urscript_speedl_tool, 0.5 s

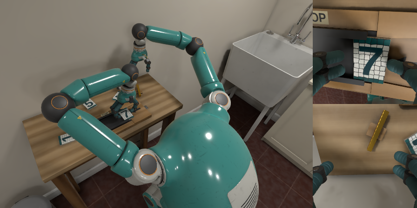R -46 611 829, 1 100 0, -79 1 -62, 91, tips 0 -57 146, 12 51 147, -12 51 147. L -102 684 591, -13 99 -9, 79 15 59, 58, tips 0 40 138, 12 -36 136, -12 -36 136. Base. Camera 715, 6 71 70, 100 -8 0

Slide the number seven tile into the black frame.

speedl(in_tool([0.007, 0.082, 0.022, 0.00, 0.00, 0.59]), a=5) # right
rq_move(124) # right
set_thumb([0.000, 0.023, -0.006]) # right
set_index([0.000, -0.014, -0.012]) # right
set_middle([0.000, -0.014, -0.012]) # right
speedl(in_tool([0.000, -0.110, 0.010, 0.02, 0.00, 0.00]), a=5) # left
rq_move(136) # left
set_thumb([0.000, -0.012, -0.005]) # left
set_index([0.000, 0.000, 0.000]) # left
set_middle([0.000, 0.000, 0.000]) # left
set_base([0.000, 0.000, 0.000])
